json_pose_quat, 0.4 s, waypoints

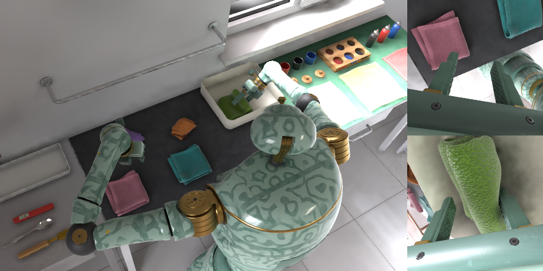R 574 -276 47, 1 71 -70, 0 -70 -71, 56. L 390 302 279, 14 -26 -95, -54 -83 14, 45. Base. Camera -288 493 1451, 46 -32 -83, -49 -87 6
{"right": {"position": [0.574, -0.276, 0.047], "rotation": [0.385, -0.923, 0.004, -0.004], "gripper": 0.056}, "left": {"position": [0.390, 0.302, 0.279], "rotation": [0.107, 0.950, -0.272, 0.107], "gripper": 0.045}, "base": [0.000, 0.000, 0.000]}

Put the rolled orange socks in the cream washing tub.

{"right": {"position": [0.574, -0.268, 0.055], "rotation": [0.387, -0.922, 0.004, -0.004], "gripper": 0.071}, "left": {"position": [0.389, 0.302, 0.278], "rotation": [0.106, 0.950, -0.273, 0.107]}}
